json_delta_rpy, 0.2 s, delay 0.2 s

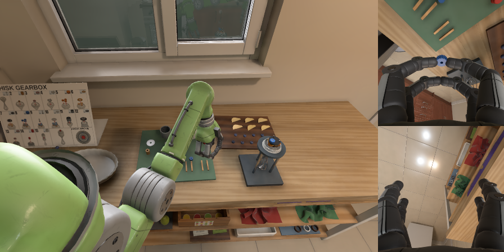R 474 -426 185, 0 0 -100, 64 77 0, 126, tips 18 -74 147, 18 74 147, -18 74 147, -18 -74 147. L 507 154 133, -4 -25 -97, 99 -14 -1, 11, tips 18 14 130, 18 -13 130, -18 -6 129, -18 6 130. Base. Head 28 46. Camera 105 37 706, 61 33 -72, 47 -88 0

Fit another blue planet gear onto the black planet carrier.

{"right": {"position": {"x": -0.1, "y": -0.3, "z": -0.1}}, "left": {"position": {"x": 21.2, "y": -38.1, "z": 21.5}, "rotation": {"roll": 0.2, "pitch": -0.3, "yaw": 1.3}, "grip": 0.00}}
